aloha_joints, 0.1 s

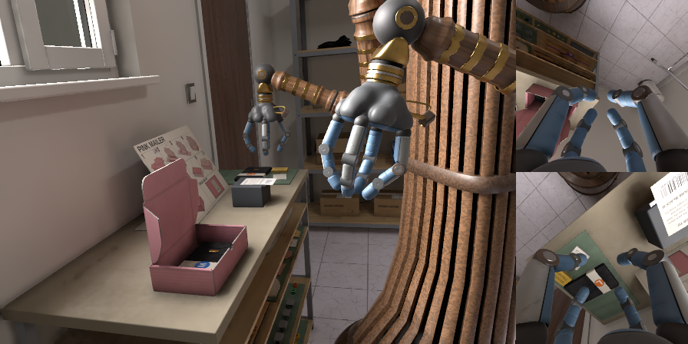R joints -14 -16 50 125 13 -112 -11, 342 -506 151, 4 -3 -100, 94 -33 5, 82, tips 0 -51 179, 51 0 179, 0 51 179, -51 0 179. L joints -51 -36 54 143 26 -99 -29, 417 354 241, 31 1 -95, -67 71 -22, 36, tips 0 28 179, 28 0 179, 0 -28 178, -28 0 179. Torso joints 578. Base. Camera 735 966 454, -22 -94 -25, -96 25 -8
[-0.884, -0.621, 0.945, 2.496, 0.449, -1.727, -0.507, 0.18, 0.000, 0.028, 0.179, 0.028, 0.000, 0.179, 0.000, -0.028, 0.178, -0.028, 0.000, 0.179, -0.239, -0.275, 0.880, 2.189, 0.232, -1.951, -0.187, 0.42, 0.000, -0.051, 0.179, 0.051, 0.000, 0.179, 0.000, 0.051, 0.179, -0.051, 0.000, 0.179, 0.578, 0.000, 0.000, 0.000]

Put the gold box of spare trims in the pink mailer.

[-0.885, -0.620, 0.945, 2.496, 0.448, -1.728, -0.507, 0.18, 0.000, 0.027, 0.179, 0.028, 0.000, 0.178, 0.000, -0.028, 0.178, -0.028, 0.000, 0.178, -0.221, -0.181, 1.021, 2.111, 0.168, -1.988, -0.278, 0.42, 0.000, -0.051, 0.179, 0.051, 0.000, 0.179, 0.000, 0.050, 0.179, -0.051, 0.000, 0.179, 0.578, 0.000, 0.000, 0.000]
